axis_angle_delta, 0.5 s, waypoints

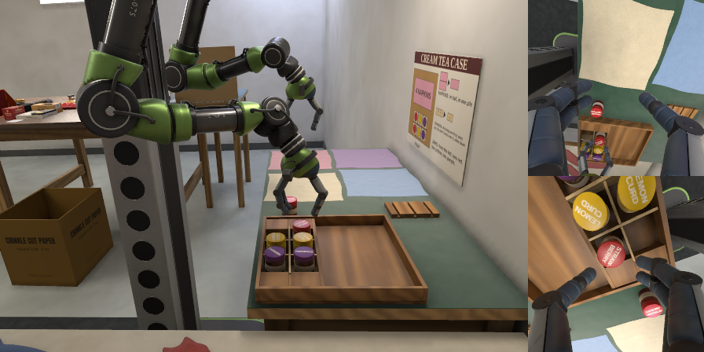R 312 -152 93, 0 0 -100, -95 32 0, 52, tips 0 -35 146, 12 34 147, -12 34 147. L 330 169 222, 0 0 -100, 100 8 0, 61, tips 0 40 145, 12 -39 146, -12 -39 146. Base. Camera 279 -957 487, -6 93 -35, 100 5 -5

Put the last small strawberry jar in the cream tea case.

right position: -2.5 14.3 -0.8; rotation: 0.00 0.00 1.00 17.9; gripper: 5.2; thumb: 0.0 0.0 0.0; index: 0.0 0.0 0.0; middle: 0.0 0.0 0.0
left position: 0.0 0.0 0.0; gripper: 6.1; thumb: 0.0 0.0 0.0; index: 0.0 0.0 0.0; middle: 0.0 0.0 0.0
base: 0.0 0.0 0.0
